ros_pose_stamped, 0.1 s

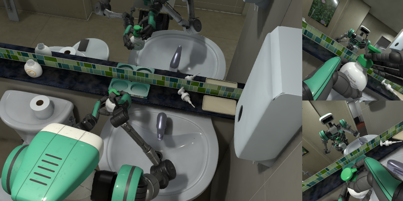R 495 -10 1166, 48 72 -50, 80 -60 -11, 25, tips 16 29 125, 22 62 126, 4 76 128, -12 95 122, -27 94 107. L 501 -5 1079, 53 -81 -27, -85 -50 -17, 78, tips 14 0 125, 21 -97 127, 4 -89 125, -12 -91 122, -27 -92 108. Base. Camera -324 -346 2310, 58 11 -80, 20 -98 1
right_pose: {position: {x: 0.4951, y: -0.0103, z: 1.1664}, orientation: {x: -0.786, y: -0.364, z: -0.425, w: 0.264}}
right_gripper: {position: 0.0251}
right_thumb: {thumb_x: 0.0156, thumb_y: 0.0292, thumb_z: 0.1249}
right_index: {index_x: 0.0216, index_y: 0.0624, index_z: 0.1262}
right_middle: {middle_x: 0.0039, middle_y: 0.0761, middle_z: 0.1284}
right_ring: {ring_x: -0.0125, ring_y: 0.0949, ring_z: 0.1217}
right_little: {little_x: -0.0274, little_y: 0.0945, little_z: 0.1072}
left_pose: {position: {x: 0.5012, y: -0.0051, z: 1.0791}, orientation: {x: 0.665, y: -0.439, z: 0.554, w: 0.242}}
left_gripper: {position: 0.0778}
left_thumb: {thumb_x: 0.0136, thumb_y: -0.0003, thumb_z: 0.1247}
left_index: {index_x: 0.0205, index_y: -0.0975, index_z: 0.1265}
left_middle: {middle_x: 0.0037, middle_y: -0.0888, middle_z: 0.1253}
left_ring: {ring_x: -0.0123, ring_y: -0.0915, ring_z: 0.1215}
left_little: {little_x: -0.0271, little_y: -0.0916, little_z: 0.1083}
base: {forward: 0.0000, left: 0.0000, turn_left: 0.000}

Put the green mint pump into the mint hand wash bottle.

right_pose: {position: {x: 0.4980, y: -0.0092, z: 1.1634}, orientation: {x: -0.786, y: -0.364, z: -0.425, w: 0.263}}
right_gripper: {position: 0.0099}
right_thumb: {thumb_x: 0.0153, thumb_y: 0.0424, thumb_z: 0.1211}
right_index: {index_x: 0.0212, index_y: 0.0561, index_z: 0.1243}
right_middle: {middle_x: 0.0033, middle_y: 0.0691, middle_z: 0.1268}
right_ring: {ring_x: -0.0124, ring_y: 0.0951, ring_z: 0.1217}
right_little: {little_x: -0.0276, little_y: 0.0958, little_z: 0.1063}
left_pose: {position: {x: 0.5009, y: -0.0050, z: 1.0797}, orientation: {x: 0.665, y: -0.439, z: 0.554, w: 0.241}}
left_gripper: {position: 0.0630}
left_thumb: {thumb_x: 0.0168, thumb_y: -0.0389, thumb_z: 0.1208}
left_index: {index_x: 0.0201, index_y: -0.0829, index_z: 0.1288}
left_middle: {middle_x: 0.0047, middle_y: -0.0786, middle_z: 0.1244}
left_ring: {ring_x: -0.0124, ring_y: -0.0913, ring_z: 0.1215}
left_little: {little_x: -0.0274, little_y: -0.0932, little_z: 0.1083}
base: {forward: -0.0001, left: 0.0002, turn_left: 0.000}
